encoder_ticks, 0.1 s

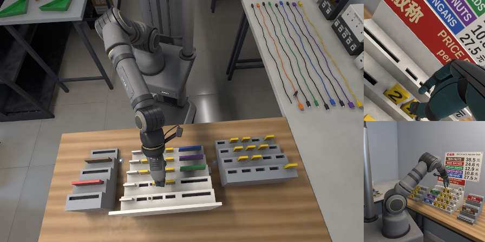R joints 5 39 47 80 -54 37 39, 587 260 992, 7 3 -100, 94 34 7, 8, tips 13 25 104, 13 54 105, 5 35 61. Torso joints 524. Base. Camera 683 362 1625, -43 -14 -89, -29 96 -1
2105,2496,2578,2953,1433,2468,2488,8,13,25,104,13,54,105,5,35,61,524,0,0,2048

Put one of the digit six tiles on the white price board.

2023,2447,2548,3015,1392,2462,2616,8,13,25,104,12,54,105,5,36,62,524,0,0,2048
